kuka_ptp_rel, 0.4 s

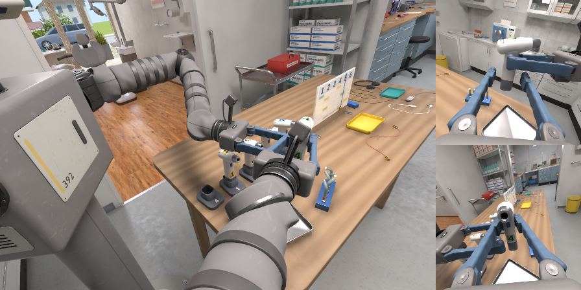R joints 103 47 -119 115 -44 -21 -29, 606 -15 1113, 58 81 -12, 81 -59 -6, 26. L joints 91 41 -114 127 -7 -61 -51, 582 7 1080, 81 -58 -6, -58 -81 3, 60. Camera 417 -403 1392, 1 83 -56, 99 -9 -12

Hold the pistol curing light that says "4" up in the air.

R: GRIP(0.0)
L: PTP_REL {A1 0.50, A2 -2.53, A3 -0.23, A4 -3.54, A5 -0.11, A6 1.22, A7 1.11}
